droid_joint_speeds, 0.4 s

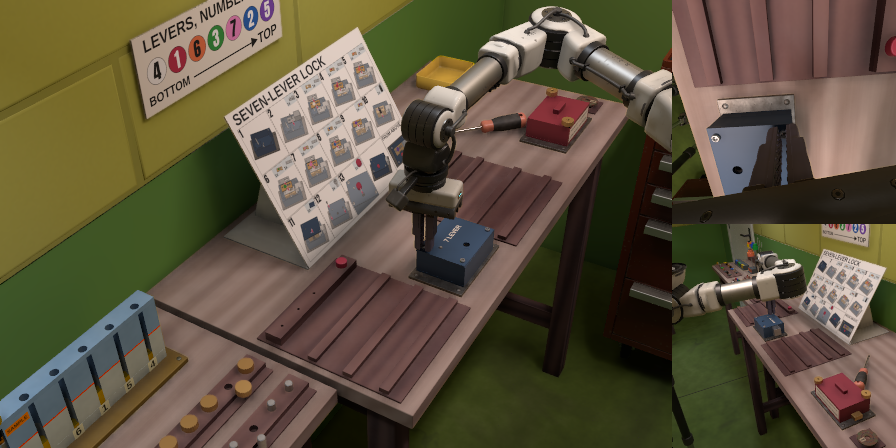R joints 26 97 -90 118 -83 86 167, 598 239 54, -1 0 -100, 97 26 -1, 7. Torso joints 642. Base. Camera 15 1150 882, 52 -61 -59, -78 -63 -4

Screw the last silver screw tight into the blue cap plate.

[0.00, 0.00, 0.00, 0.00, 0.00, 0.00, -0.01, 0.80, 0.000, 0.000, 0.000, 0.000]
